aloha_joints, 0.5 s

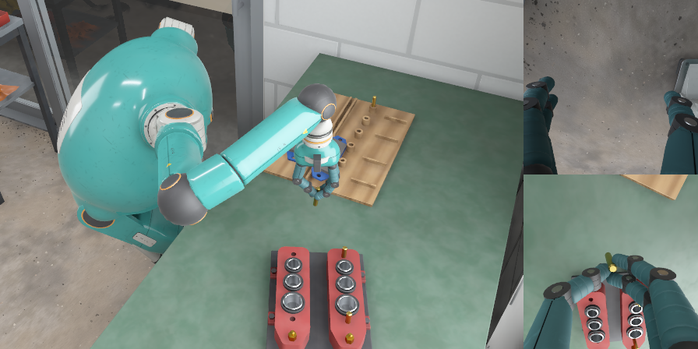R joints 121 118 -62 114 115 -104 39, 388 -420 980, 7 3 -100, 99 -15 7, 0, tips 0 -9 145, 12 10 148, -12 2 144. L joints 11 37 -45 66 -164 26 -46, 85 354 217, 0 0 -100, 0 -100 0, 126, tips 0 75 145, 12 -74 147, -12 -74 147. Torso joints 309. Base. Camera 191 -1252 1812, 7 73 -68, 100 -10 0
[0.193, 0.654, -0.788, 1.149, -2.864, 0.460, -0.804, 1.00, 0.000, 0.075, 0.145, 0.012, -0.074, 0.147, -0.012, -0.074, 0.147, 2.118, 2.061, -1.083, 1.988, 2.014, -1.824, 0.677, 0.00, 0.000, -0.009, 0.145, 0.012, 0.010, 0.148, -0.012, 0.002, 0.144, 0.309, 0.000, 0.000, 0.000]

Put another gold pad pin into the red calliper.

[0.193, 0.655, -0.788, 1.152, -2.864, 0.462, -0.804, 1.00, 0.000, 0.075, 0.145, 0.012, -0.074, 0.147, -0.012, -0.074, 0.147, 2.131, 2.338, -1.244, 1.904, 1.962, -1.803, 0.283, 0.00, 0.000, -0.001, 0.142, 0.012, -0.005, 0.141, -0.012, 0.001, 0.144, 0.308, 0.000, 0.000, 0.000]
